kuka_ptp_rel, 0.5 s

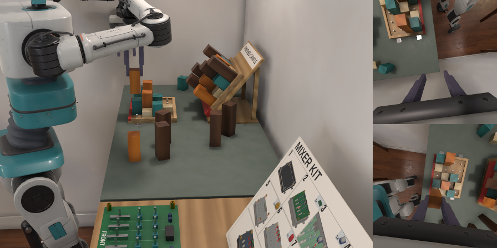R joints 97 2 -83 90 -83 97 20, 382 68 193, 0 0 -100, 93 -36 0, 37. L joints 122 66 -122 91 -78 87 -89, 463 427 167, 0 0 -100, -93 36 0, 58. Torso joints 395. Camera -79 -1379 675, 38 82 -42, 91 -42 1

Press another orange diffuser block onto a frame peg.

R: PTP_REL {A1 -6.48, A2 0.67, A3 -6.06, A4 1.94, A5 -6.48, A6 -6.23, A7 0.38}
R: GRIP(0.4)
